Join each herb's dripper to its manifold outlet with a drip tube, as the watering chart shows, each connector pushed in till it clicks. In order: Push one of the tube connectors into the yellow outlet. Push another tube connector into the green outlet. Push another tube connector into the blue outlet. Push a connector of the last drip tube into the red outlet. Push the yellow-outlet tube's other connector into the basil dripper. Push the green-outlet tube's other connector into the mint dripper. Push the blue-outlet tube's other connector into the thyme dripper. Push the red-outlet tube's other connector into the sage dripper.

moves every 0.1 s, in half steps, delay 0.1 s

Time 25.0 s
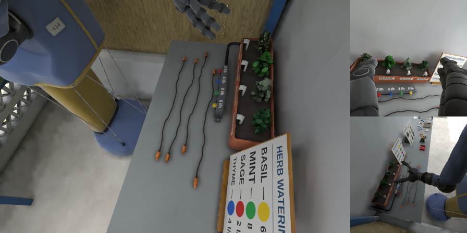C562 R526602394581539456463476410152t500408677i515590678m485590678e431478378

R498500501
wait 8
R497502503t500501500i500499500m500499500
R495506504508502497500t500509500i500491500m500491500
R493512504518504496500t500512500i500488500m500488500
R489520504530508494500t500511499i500489499m500489499
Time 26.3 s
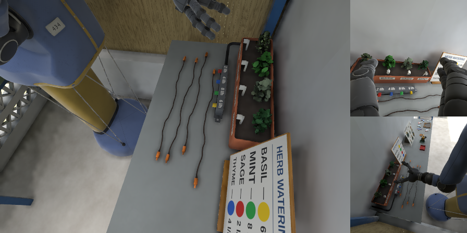C562 R526602395581540457461481410148t500414677i515584679m485584679e431479376

R483530506542512492500t500508499i500490499m500490499
R479536507550514492500t500507500i500489500m500489500
R480536504552514493500t500506500i500488500m500488500e509512434
R480536504553516495500t500506500i500488500m500488500
R479536507553518495500t500507500i500488500m500488500
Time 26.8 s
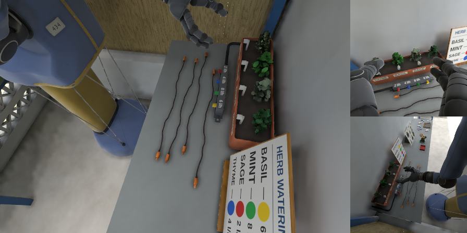C562 R522611396579551466450522416116t500427677i515566678m485566678e434482361

R480536509551520495500t500508500i500488500m500488500
R482536508550520498500t500508500i500488500m500488500
R479536507552520497500t500509500i500488498m500488498e511528425
R479538505552520499500t500509500i500488492m500488492e509530425
R481536506551522500500t500510500i500488487m500488487
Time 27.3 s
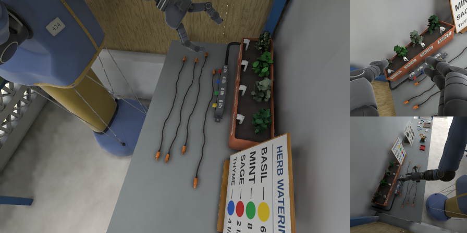C562 R516621398576561479438558447086t500439677i515548677m485548677e438489343

R482536508549522502500t500510500i500488485m500488485
R482536508550524504500t500510498i500489490m500489490
R480536504550524504500t500512490i500489495m500489495
R479538507548524505500t500512485i500491498m500491498e504546425
R481536506546526506500t500511485e504546429
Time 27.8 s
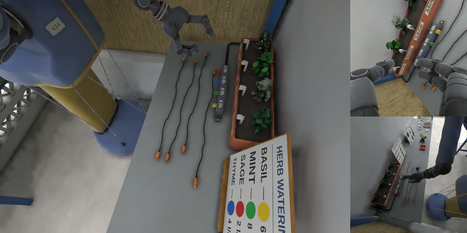C562 R512631399571570493430571495049t500457671i515529661m485529661e440500323

R482536508549526507500t500510491i500495500m500495500e502552425
R482538508547526509500t500508496i500497500m500497500
R481536506544526511500t500507499
R483532506539522510500t500505500
R487522506528516508500t500506500
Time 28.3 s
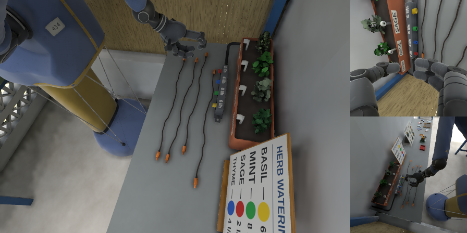C562 R506641401565575508430556545028t500472659i515523660m485523660e440514306

R491512505516510505500t500504499i500499499m500499499
R496506506509504501500t500503500i500499500m500499500
Rt500500499i500498500m500498500
Rt500500501i500500501m500500501
Ri500501500m500501500
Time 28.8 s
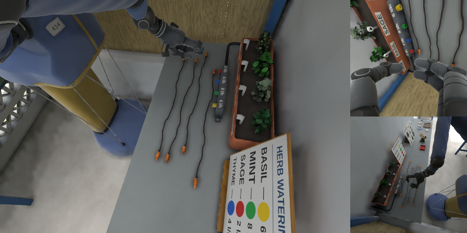C562 R506643402564576511431551552024t500475659i515522660m485522660e440517302

hold
hold
hold
R497502505
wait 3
B497499505
